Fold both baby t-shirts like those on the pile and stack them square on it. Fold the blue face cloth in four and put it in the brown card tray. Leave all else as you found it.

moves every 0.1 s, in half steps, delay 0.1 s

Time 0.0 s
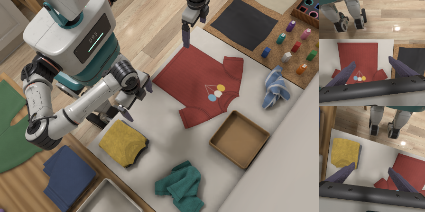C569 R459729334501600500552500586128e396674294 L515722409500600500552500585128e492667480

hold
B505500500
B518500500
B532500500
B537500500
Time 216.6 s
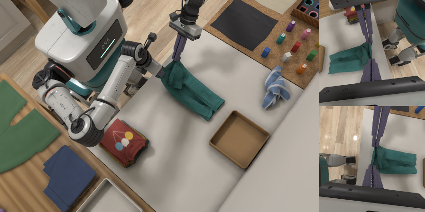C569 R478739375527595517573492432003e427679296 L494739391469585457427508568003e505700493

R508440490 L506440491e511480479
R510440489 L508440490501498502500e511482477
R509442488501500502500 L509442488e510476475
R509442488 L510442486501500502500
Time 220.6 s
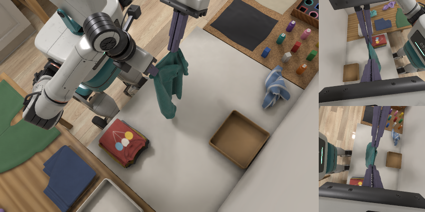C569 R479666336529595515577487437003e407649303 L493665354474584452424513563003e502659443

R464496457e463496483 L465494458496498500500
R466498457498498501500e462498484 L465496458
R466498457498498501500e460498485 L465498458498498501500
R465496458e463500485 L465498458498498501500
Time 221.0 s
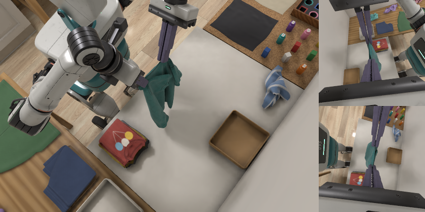C569 R472665328528595514577487438003e399649299 L486664346474583450423514562003e500657437

R465498458496498500500e459498488 L465498458497498499500
R464500457e460500489 L462500458
R461500456498500501500e464506484 L462498458497500502500
R460500454499500503500 L461500456
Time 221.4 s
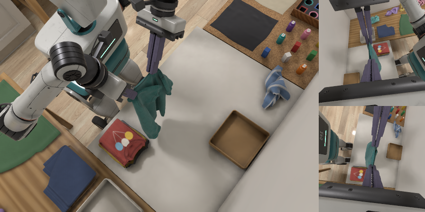C569 R463665317527595513578486439003e390649296 L477664335475582449422514561003e496655430

R460500454 L460500454498498501500
R461500456497500502500 L459500457498498501500
R462500458e470506490 L460498459
R467500462498498501500e465500496 L465498463497498502500
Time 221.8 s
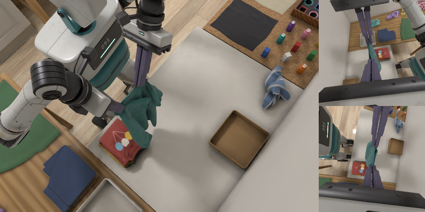C569 R454665307526596512578486439003e384652292 L468664325474581448422514561003e491654422

R469500465498498501500e466496502 L469500465
R473498467e470494505 L473500467
R475498471498500501500e473494505 L478500471
R477500474e476496503 L480500475
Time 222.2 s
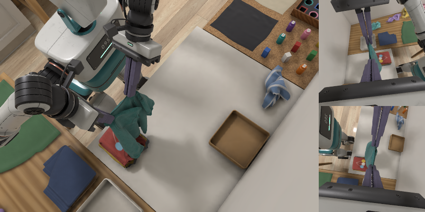C569 R448665300526596511579486440003e376651292 L461664318473580447421514560003e486653416

R481502477e480498503 L481500477
R482502478e480498503 L481500477
R482500478e483498503 L482502478
R485500479e485498502 L484502482
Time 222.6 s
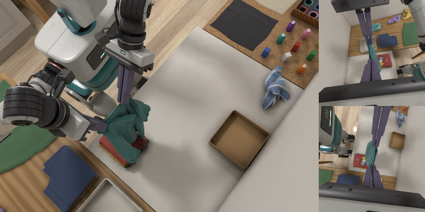C569 R443665295525596511579486440003e372651292 L457664312473580447421514560003e481652411

R487502482e488500503 L485502483497498499500
R488502484500498500500e488500503 L488500484
R490502487e489500502 L490502487
R492500491e491500501 L492502491
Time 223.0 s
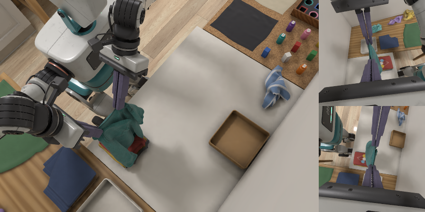C569 R441665291525596511579486441003e369651293 L454665309474580446421514559003e478653408

R497500495 L497500495
R499500498
L500500500
hold
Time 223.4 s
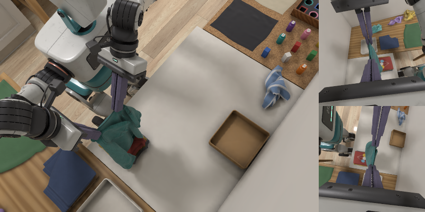C569 R440665290525596512579486441003e368650293 L453665308474580446421514559003e477652407

hold
hold
hold
hold
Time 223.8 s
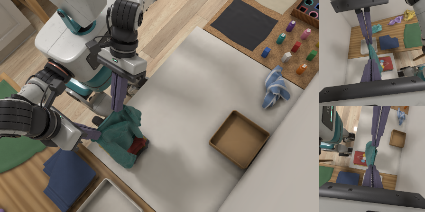C569 R440665290525596511579486441003e368650293 L453665308474580446421515559003e477653407

hold
hold
hold
hold
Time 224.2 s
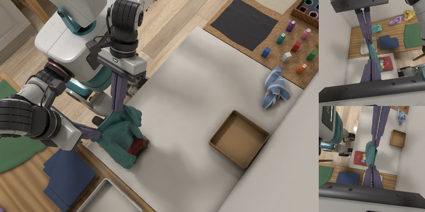C569 R440665290525596511579486441003e368650293 L453665308474580446421514559003e477653407

hold
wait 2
R504500502 L504500502
R518500517499500498500 L519500519502500499500
R534500536 L534500536
